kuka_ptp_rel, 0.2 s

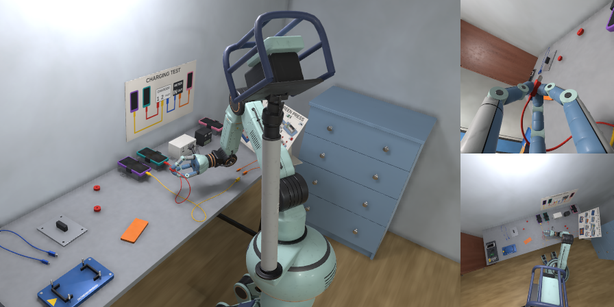R joints 27 40 117 89 91 17, 451 31 148, 43 90 -7, -7 -4 -100, 3, tips 0 -14 147, 5 4 146, -6 5 145. Torso joints 229. Base. Camera -420 1083 1072, 43 -74 -51, -82 -56 11

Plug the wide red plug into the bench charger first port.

PTP_REL {A1 -0.05, A2 -0.03, A3 0.04, A4 0.04, A5 -0.04, A6 -0.03}
GRIP(10.2)
SET_base({forward 0.0, left -12.5, turn_left 0.00})
